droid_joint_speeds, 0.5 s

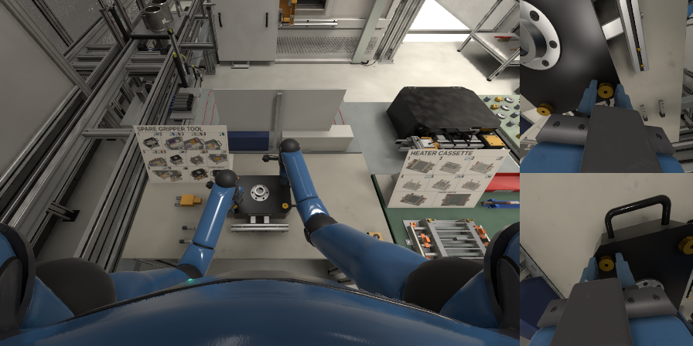R joints -12 24 71 0 -94 106, 568 -111 106, 0 0 -100, -100 6 0, 34. L joints -17 2 100 0 -102 -106, 432 111 105, 0 0 -100, -84 54 0, 34. Torso joints 845. Base. Head 0 58. Camera 99 0 906, 53 0 -85, 0 -100 0

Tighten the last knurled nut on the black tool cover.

[0.00, 0.00, 0.00, 0.00, 0.00, -2.09, 0.64, 0.00, 0.00, 0.00, 0.00, 0.01, 2.08, 0.64, 0.000, 0.000, 0.000, 0.000, 0.00, 0.00]
